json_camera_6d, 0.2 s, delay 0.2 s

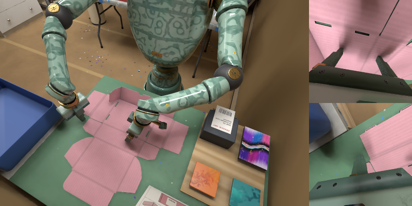R -328 69 737, 0 58 81, 63 -63 46, 0. L -89 112 702, -33 43 84, -41 74 -54, 99. Base. Camera 1474, 1 -58 -81
{"right": {"position": [-0.328, 0.069, 0.737], "rotation": [-0.777, -0.513, 0.365, 0.630, -0.629, 0.455], "gripper": 0.000}, "left": {"position": [-0.089, 0.112, 0.702], "rotation": [0.849, 0.525, 0.065, -0.414, 0.736, -0.536], "gripper": 0.099}, "base": [0.000, 0.000, 0.000]}

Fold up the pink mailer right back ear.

{"right": {"position": [-0.310, 0.084, 0.732], "rotation": [-0.788, -0.503, 0.356, 0.616, -0.638, 0.462], "gripper": 0.000}, "left": {"position": [-0.087, 0.119, 0.714], "rotation": [0.848, 0.528, 0.051, -0.422, 0.729, -0.539], "gripper": 0.100}, "base": [0.000, 0.000, -0.001]}
